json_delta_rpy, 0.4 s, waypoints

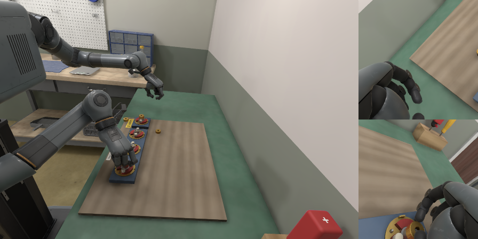R 429 -64 59, 2 -1 -100, 69 -73 2, 4, tips 17 34 104, 25 63 109, 6 44 68, -13 42 60. L 498 386 109, 0 0 -100, -96 29 0, 5, tips 17 -31 107, 25 -62 109, 6 -43 74, -13 -40 67. Base. Camera 558 -513 512, 9 86 -51, 99 -4 10

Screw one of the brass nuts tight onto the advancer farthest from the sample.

{"right": {"position": {"x": -1.0, "y": 0.8, "z": -8.1}, "rotation": {"roll": -0.6, "pitch": 0.4, "yaw": -15.0}, "grip": 0.00, "thumb": {"thumb_x": 2.0, "thumb_y": 8.0, "thumb_z": -1.0}, "index": {"index_x": -1.0, "index_y": -12.5, "index_z": -6.1}, "middle": {"middle_x": 0.0, "middle_y": 0.0, "middle_z": -1.0}, "ring": {"ring_x": 0.0, "ring_y": 0.0, "ring_z": -1.0}}, "left": {"position": {"x": 1.1, "y": -0.1, "z": -0.4}, "rotation": {"roll": 0.0, "pitch": 0.0, "yaw": 0.4}, "thumb": {"thumb_x": 0.0, "thumb_y": 0.5, "thumb_z": 0.5}, "index": {"index_x": -0.2, "index_y": 0.1, "index_z": -0.1}, "middle": {"middle_x": 0.0, "middle_y": 0.0, "middle_z": 0.1}, "ring": {"ring_x": 0.0, "ring_y": 0.0, "ring_z": 0.1}}, "base": {"forward": -0.1, "left": 0.0, "turn_left": 0.0}}
